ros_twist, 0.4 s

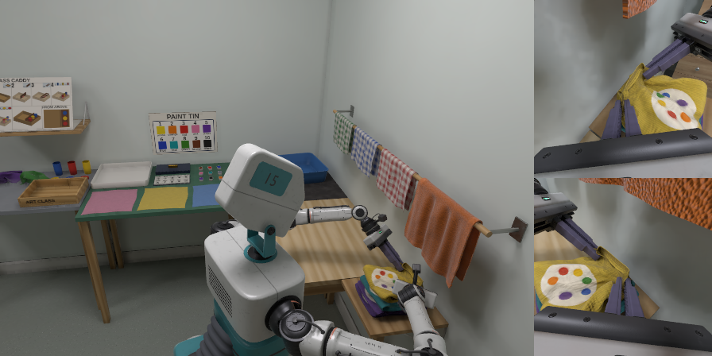R 619 -186 99, 75 39 -53, 46 -89 0, 7. L 663 -69 100, 24 -75 -62, -95 -31 1, 8. Base. Camera -377 -773 1024, 46 77 -44, 86 -50 2

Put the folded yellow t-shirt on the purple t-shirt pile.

right_twist: {linear: {x: 0.004, y: -0.002, z: -0.003}, angular: {x: 0.00, y: 0.00, z: 0.00}}
right_gripper: {position: 0.007}
left_twist: {linear: {x: 0.001, y: 0.000, z: -0.002}, angular: {x: 0.00, y: 0.00, z: 0.00}}
left_gripper: {position: 0.008}
cmd_vel: {linear: {x: 0.000, y: 0.000}, angular: {z: 0.000}}
